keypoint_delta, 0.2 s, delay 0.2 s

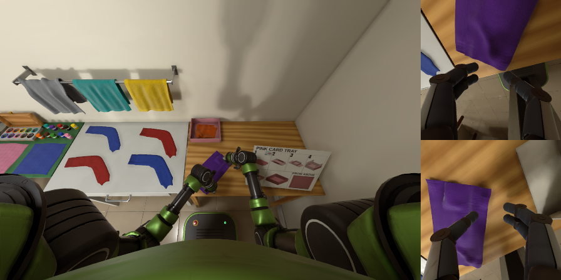R 139 869 366, 8 99 13, 88 -1 -47, 44, tips 0 -31 146, 12 30 147, -12 30 147. L -34 871 214, -23 97 12, 85 26 -45, 44, tips 0 31 146, 12 -30 147, -12 -30 147. Base. Head 0 57. Camera 950, 0 84 54, 100 0 0

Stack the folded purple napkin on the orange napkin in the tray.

R490492481486501493505499517t500499500i500501500m500502500 L473487537521501491500508468t500501500i500498500m500498500 B500500500
